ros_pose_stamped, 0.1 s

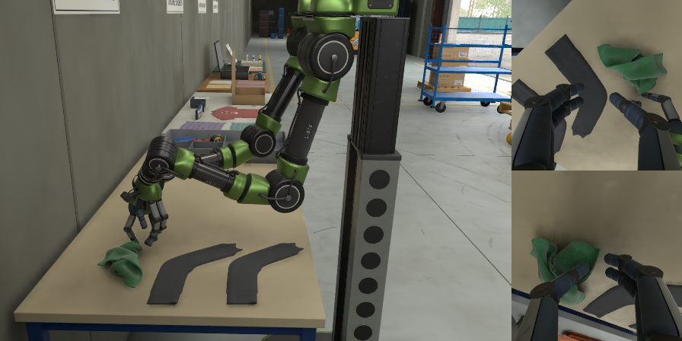R 612 126 863, 0 30 -95, -83 -54 -17, 22, tips 0 -20 145, 12 19 146, -12 19 147. L 547 270 984, -1 0 -100, 76 -64 0, 36, tips 0 27 145, 12 -26 147, -12 -26 146. Base. Camera 245 1438 1556, 1 -95 -32, -100 -1 2
right_pose: {position: {x: 0.6118, y: 0.1259, z: 0.8629}, orientation: {x: -0.874, y: 0.462, z: 0.070, w: 0.135}}
right_gripper: {position: 0.0219}
right_thumb: {thumb_x: 0.0000, thumb_y: -0.0197, thumb_z: 0.1452}
right_index: {index_x: 0.0115, index_y: 0.0192, index_z: 0.1463}
right_middle: {middle_x: -0.0115, middle_y: 0.0195, middle_z: 0.1467}
left_pose: {position: {x: 0.5472, y: 0.2701, z: 0.9842}, orientation: {x: -0.907, y: -0.422, z: 0.002, w: 0.001}}
left_gripper: {position: 0.0362}
left_thumb: {thumb_x: 0.0000, thumb_y: 0.0272, thumb_z: 0.1453}
left_index: {index_x: 0.0115, index_y: -0.0261, index_z: 0.1466}
left_middle: {middle_x: -0.0115, middle_y: -0.0261, middle_z: 0.1461}
base: {forward: 0.0000, left: 0.0000, turn_left: 0.000}

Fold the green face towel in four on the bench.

right_pose: {position: {x: 0.6116, y: 0.1303, z: 0.8522}, orientation: {x: -0.874, y: 0.462, z: 0.069, w: 0.136}}
right_gripper: {position: 0.0237}
right_thumb: {thumb_x: 0.0000, thumb_y: -0.0208, thumb_z: 0.1456}
right_index: {index_x: 0.0115, index_y: 0.0201, index_z: 0.1467}
right_middle: {middle_x: -0.0115, middle_y: 0.0202, middle_z: 0.1470}
left_gripper: {position: 0.0363}
left_thumb: {thumb_x: 0.0000, thumb_y: 0.0278, thumb_z: 0.1458}
left_index: {index_x: 0.0115, index_y: -0.0271, index_z: 0.1463}
left_middle: {middle_x: -0.0115, middle_y: -0.0264, middle_z: 0.1462}
base: {forward: 0.0000, left: 0.0001, turn_left: 0.000}
